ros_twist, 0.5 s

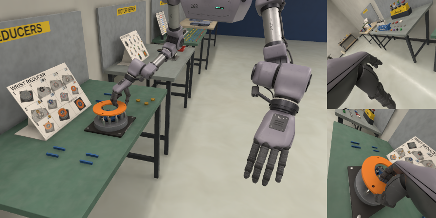R 292 -354 111, 5 4 -100, 90 -43 3, 35, tips 15 22 124, 23 72 126, 5 72 126, -12 43 56, -28 41 50. L 592 425 300, 0 0 -100, -100 0 0, 96, tips 15 12 123, 26 -105 124, 5 -106 125, -16 -106 122, -40 -102 103. Base. Camera 1125 490 692, -73 -50 -46, -57 82 3

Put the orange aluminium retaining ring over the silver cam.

right_twist: {linear: {x: 0.001, y: 0.000, z: -0.015}, angular: {x: 0.00, y: 0.00, z: 0.02}}
right_gripper: {position: 0.020}
right_thumb: {thumb_x: 0.000, thumb_y: 0.000, thumb_z: 0.000}
right_index: {index_x: 0.000, index_y: 0.000, index_z: 0.000}
right_middle: {middle_x: 0.000, middle_y: 0.000, middle_z: 0.000}
right_ring: {ring_x: 0.000, ring_y: 0.000, ring_z: 0.000}
right_little: {little_x: 0.000, little_y: 0.000, little_z: 0.000}
left_twist: {linear: {x: 0.000, y: 0.000, z: 0.000}, angular: {x: 0.00, y: 0.00, z: 0.00}}
left_gripper: {position: 0.096}
left_thumb: {thumb_x: 0.000, thumb_y: 0.000, thumb_z: 0.000}
left_index: {index_x: 0.000, index_y: 0.000, index_z: 0.000}
left_middle: {middle_x: 0.000, middle_y: 0.000, middle_z: 0.000}
left_ring: {ring_x: 0.000, ring_y: 0.000, ring_z: 0.000}
left_little: {little_x: 0.000, little_y: 0.000, little_z: 0.000}
cmd_vel: {linear: {x: 0.000, y: 0.000}, angular: {z: 0.000}}
